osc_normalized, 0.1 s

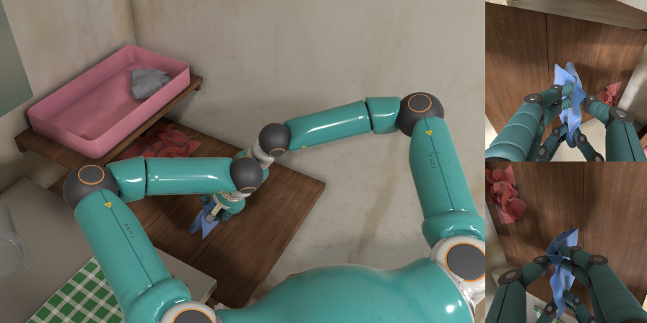R 541 27 954, 33 31 -89, -66 -60 -45, 2, tips 0 -23 145, 12 -4 144, -12 -4 144. L 480 93 954, 43 20 -88, 66 60 46, 1, tips 0 22 145, 12 5 143, -12 5 144. Base. Camera -285 261 1848, 70 -22 -68, -28 -96 2

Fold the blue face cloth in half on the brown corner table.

[-0.058, -0.054, -0.076, 0.011, -0.012, 0.000, 1.00, 0.000, 0.000, 0.000, 0.000, 0.000, 0.000, 0.000, 0.000, 0.000, -0.057, -0.055, -0.074, 0.005, -0.007, 0.000, 1.00, 0.000, 0.000, 0.000, 0.000, 0.000, 0.000, 0.000, 0.000, 0.000, 0.000, 0.000, 0.000]
